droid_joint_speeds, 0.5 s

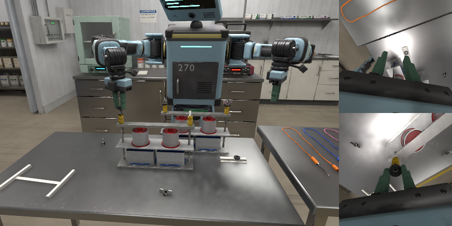R joints 110 50 -103 88 97 -85 -117, 506 -331 278, 0 0 -100, 44 90 0, 27. L joints 98 62 -81 106 91 -98 -78, 431 340 307, 0 0 -100, 84 -54 0, 38. Torso joints 510. Base. Camera 1397 -45 587, -93 -8 -35, -8 100 0

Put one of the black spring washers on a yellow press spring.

[-0.05, 0.00, -0.01, 0.00, -0.03, 0.04, 0.00, 0.85, 0.00, 0.00, 0.00, 0.00, 0.00, 0.00, 0.00, 0.65, 0.000, 0.000, 0.000, 0.000]
